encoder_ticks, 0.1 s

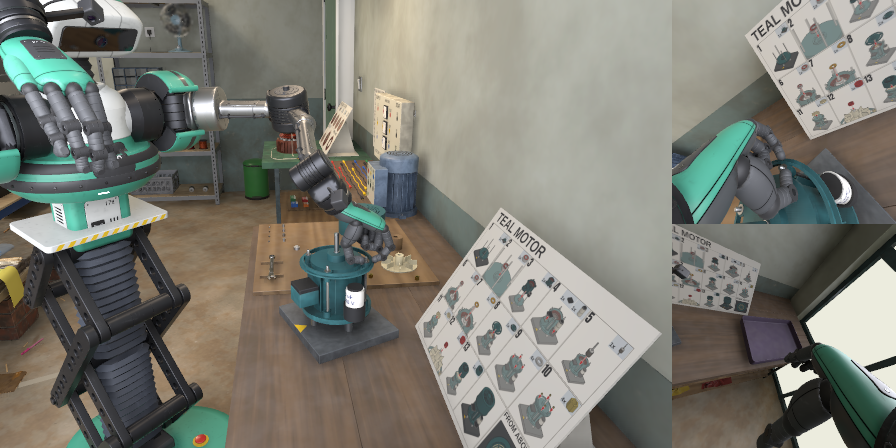R joints 109 60 -70 113 -99 95 -129, 461 -212 424, 0 0 -100, 100 0 0, 96, tips 15 -12 123, 21 106 124, 4 106 125, -13 107 122, -28 104 102. L joints 98 32 -107 79 59 -86 107, 609 217 152, 1 1 -100, -58 -81 -1, 5, tips 18 -32 105, 19 -61 107, 7 -44 65, -10 -41 58, -22 -41 53. Torso joints 305. Base. Camera 1041 -469 539, -56 75 -35, 80 60 0
3289,2736,1255,3338,920,3133,577,96,15,-12,123,21,106,124,4,106,125,-13,107,122,-28,104,102,3165,2408,835,2950,2724,1069,3261,5,18,-32,105,19,-61,107,7,-44,65,-10,-41,58,-22,-41,53,305,0,0,2048

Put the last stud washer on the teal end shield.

3289,2736,1255,3337,920,3133,576,96,15,-12,123,21,106,124,4,106,125,-13,107,122,-28,104,102,3163,2407,834,2950,2724,1069,3262,16,17,-24,107,17,-67,108,7,-44,70,-10,-40,64,-21,-40,58,305,0,0,2048
